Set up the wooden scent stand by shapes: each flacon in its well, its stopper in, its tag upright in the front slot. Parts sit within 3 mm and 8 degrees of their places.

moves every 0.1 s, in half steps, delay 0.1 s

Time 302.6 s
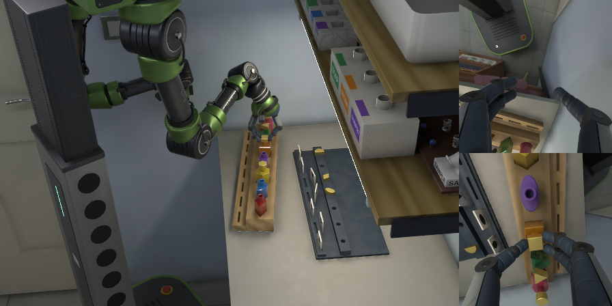C536 R513795683496600499401496510021t500481645i512519647m488519647e460742608 L445791707500600500480499598059t500539645i512462646m488462646e364742674

R499494497t500495500i500505500m500505500
R499482497
R501470496
R517466489500508500500t500498500
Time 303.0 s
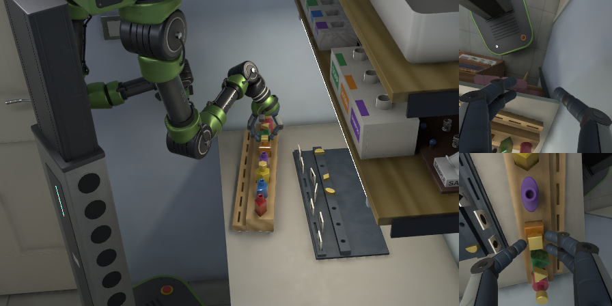C536 R513794683496600499401496510030t500477645i512523647m488524646e459742608 L445791707500600501480499598059t500539645i512462646m488462646e364742674

R533470480500516500500
R555484466501526498500t500499501
R571498457501534498500
R576510453501540498500
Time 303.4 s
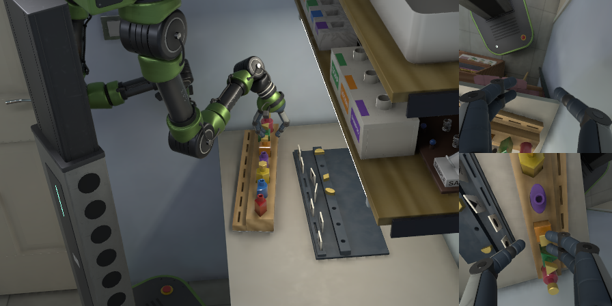C536 R519790680496600500402497520032t500475645i512524647m488524647e461742609 L445791707500600501480499598059t500539645i512462646m488462646e364742674

R576516453499544497500
R573520456499546497500
R571520457499546497500
R568520459499546497500
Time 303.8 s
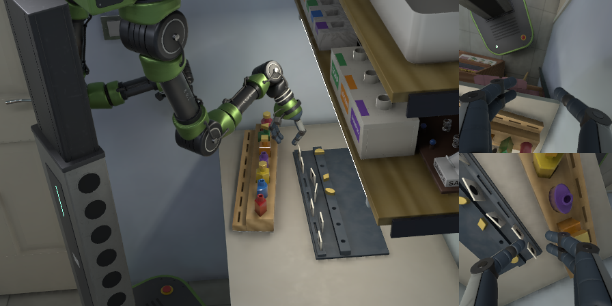C536 R532793672497600500410498544032t500475646i512524647m488524647e466740610 L445791707500600501480499598059t500539645i512462646m488462646e364742674

R568520459499546497500
R568520459499544497500
R568520459499544497500
R568524459499544497500
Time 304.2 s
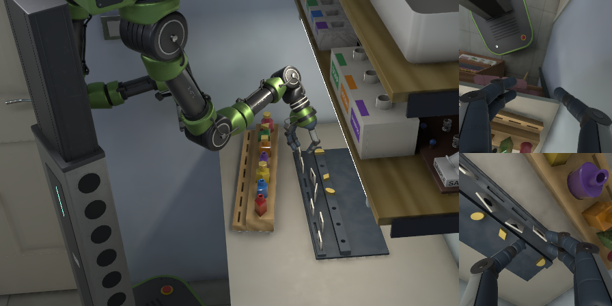C536 R544796665498600500425499566032t500475646i512524647m488524647e472738613 L445791707500600501480499598059t500539645i512462646m488462646e364742674

R568528459499546497500
R567534460501544498500
R562540463500540500500
R549546469500532500500
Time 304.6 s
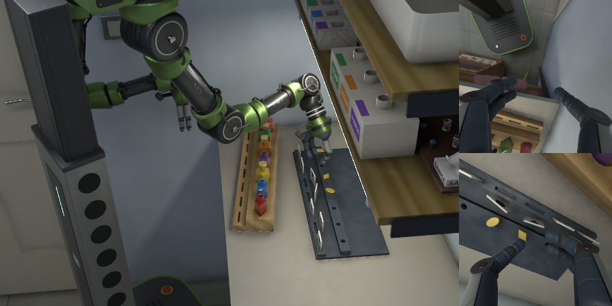C536 R555802659499600500445499583032t500475646i512524647m488524647e481734616 L445791707500600501480499598059t500539645i512462646m488462646e364742674

R536548477499526497500
R520542486499518497500
R509532493
R503518497
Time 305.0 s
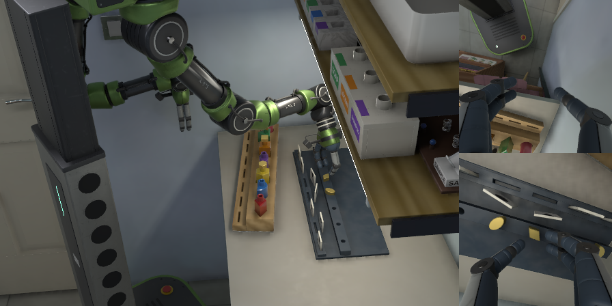C536 R562810655500600500458500591032t500475646i512524647m488524647e489729619 L445791707500600501480499598059t500539645i512462646m488462646e364742674

R499508497500502500500
hold
hold
hold
hold
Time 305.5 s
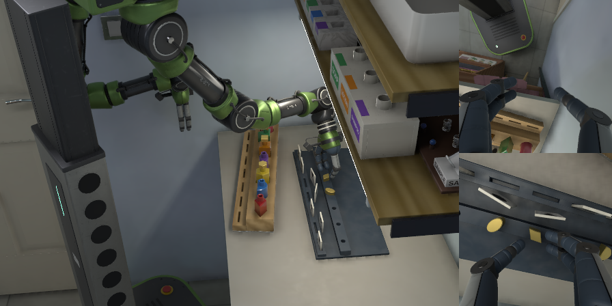C536 R562811655500600500459500591032t500475646i512524647m488524647e491728620 L445791707500600501480499598059t500539645i512462646m488462646e364742674

hold
R497498501
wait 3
R498510499t500502500i500499500
R498520499t500505498i500497499m500497499
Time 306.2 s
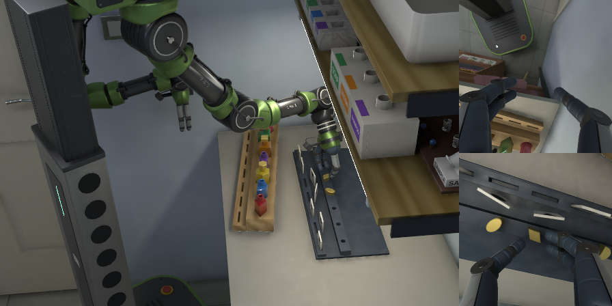C536 R562811655500600500459500591032t500475646i512524647m488524647e491728620 L445791707500600501480499598059t500539645i512462646m488462646e364742674

R498526499t500501500i500499500m500498500
R499522497
R497514497
R497506497
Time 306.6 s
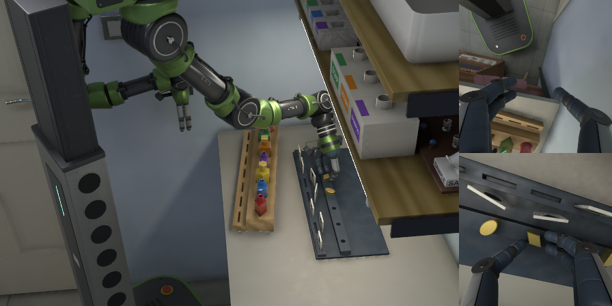C536 R562815655500600500459500591029t500477646i512523647m488522646e492726621 L445791707500600501480499598059t500539645i512462646m488462646e364742674

hold
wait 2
Rt500506500i500495500m500495500
hold
Rt500506500i500495500m500495500
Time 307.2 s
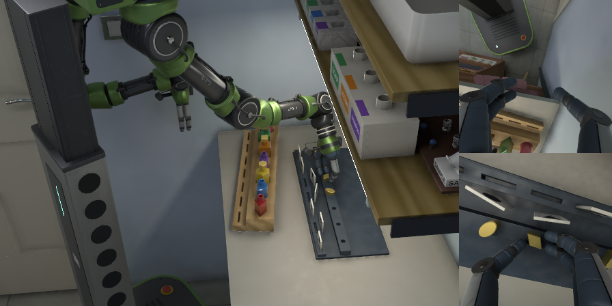C536 R562816655500600500459500591028t500477646i512522647m488521646e492726622 L445791707500600501480499598059t500539645i512462646m488462646e364742674

Rt500506500i500495500m500495500
Rt500506500i500495500m500495500
Rt500501500i500495500m500498500
R498500499t500504498i500497499m500498499
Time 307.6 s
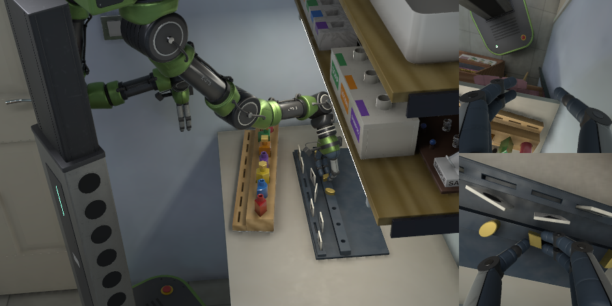C536 R562816655500600500459500591016t500483646i512517647m488517647e492726622 L445791707500600501480499598059t500539645i512462646m488462646e364742674

R498500499502498501500t500509496i500494497m500494497
Rt500514494i500491496m500491496
Rt500514494m500490496
hold
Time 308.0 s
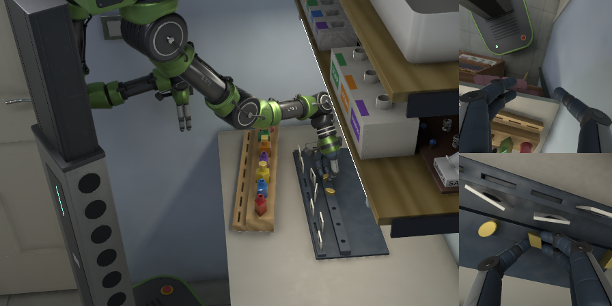C536 R562816655500600500458500591014t500484645i512516646m488516646e492727621 L445791707500600501480499598059t500539645i512462646m488462646e364742674

Ri500490497
Ri500490496
Rt500512495
hold
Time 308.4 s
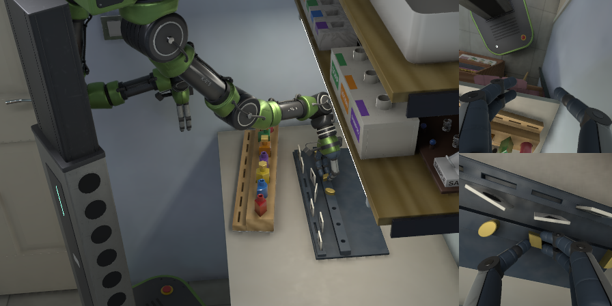C536 R562816655500600500458499591014t500485645i512516647m488516646e492727621 L445791707500600501480499598059t500539645i512462646m488462646e364742674

hold
R498482499
R497466497
R488448492500498500500
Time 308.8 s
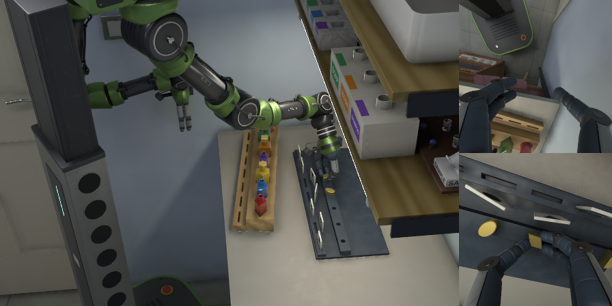C536 R562816655500600500458500591014t500485645i512516646m488516646e492727621 L445791707500600501480499598059t500539645i512462646m488462646e364742674

R475440480500494500500
R450438461500488500500
R427440442500482500500
R409448427500478500500
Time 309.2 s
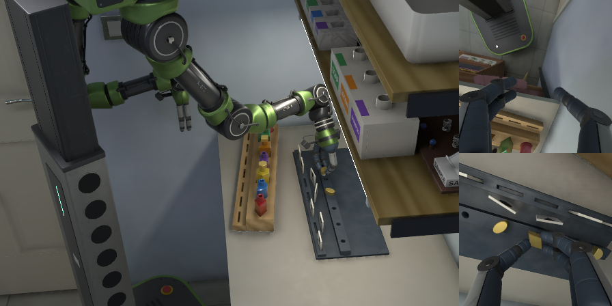C536 R559806653500600501455499589014t500485645i512516646m488516646e485733615 L445791707500600500480499598059t500539645i512462646m488462646e364742674

R401452420502474501500
R397458419501472503500
R396458418501470503500
R396460418499470502500
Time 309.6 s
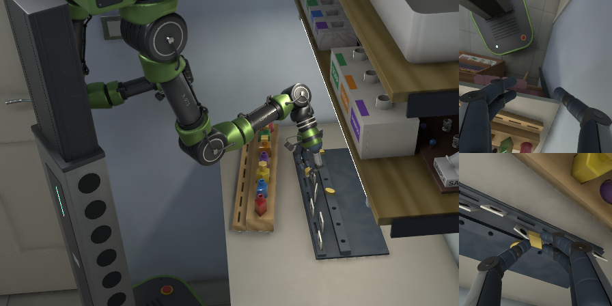C536 R543798641500600501443499582014t500485645i512516646m488516646e466742600 L445791707500600501480499598059t500539645i512462646m488462646e364742674

R396460416499470502500
R398462417501470503500
R399462419501472503500
R406468426501476503500
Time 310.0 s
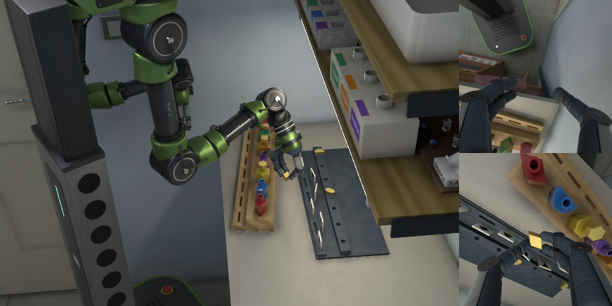C536 R526791627498600502430498571014t500485645i512516646m488516646e448745585 L445791707500600501480499598059t500539645i512462646m488462646e364742674

R415474434500480500500
R430488445500486500500
R447500458500490500500
R467512473
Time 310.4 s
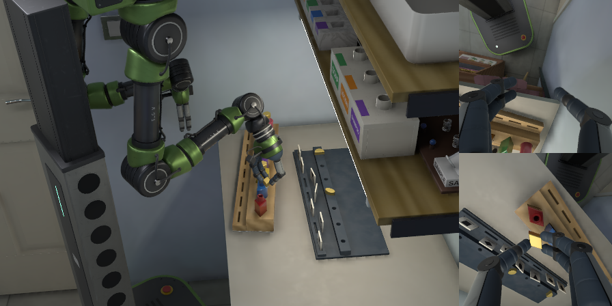C536 R511787615498600502421497562014t500485645i512516646m488516646e432743573 L445791707500600501480499598059t500539645i512462646m488462646e364742674

R484518486
R493516495
R498510499
hold
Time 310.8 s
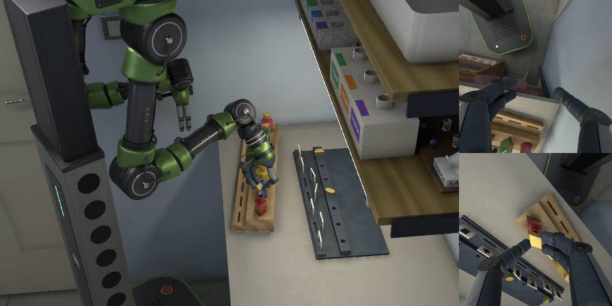C536 R507789612497600502420497560014t500485645i512516646m488516646e427741569 L445791707500600501480499598059t500539645i512462646m488462646e364742674

hold
hold
R498498499500498500500
R499500497506496494500
R498502495512492490500
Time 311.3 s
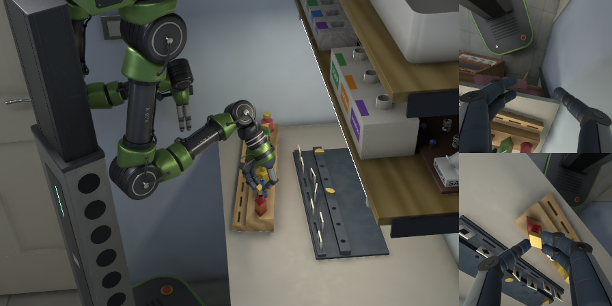C536 R507789612497600502420497559014t500485645i512516646m488516646e427741569 L445791707500600501480499598059t500539645i512462646m488462646e364742674

R498506495514494490500
R497508497
R498512499
R500514500
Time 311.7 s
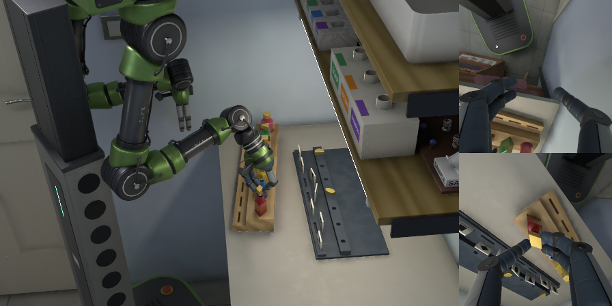C536 R507790612502600509418497557014t500485645i512516646m488516646e422739567 L445791707500600501480499598059t500539645i512462646m488462646e364742674

R500514500
R500514500
R499514497
R499514497
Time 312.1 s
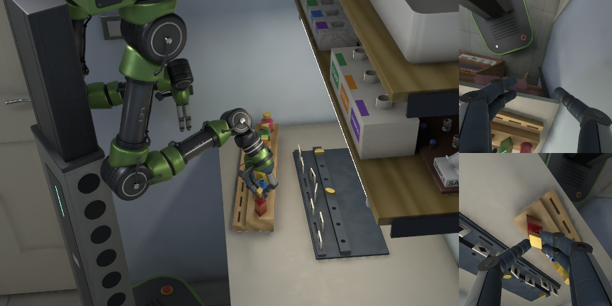C536 R507793612502600509418497557014t500485645i512516646m488516646e422739567 L445791707500600501480499598059t500539645i512462646m488462646e364742674

R499516497t500511496i500489496m500489496
R498516499
hold
R499508497
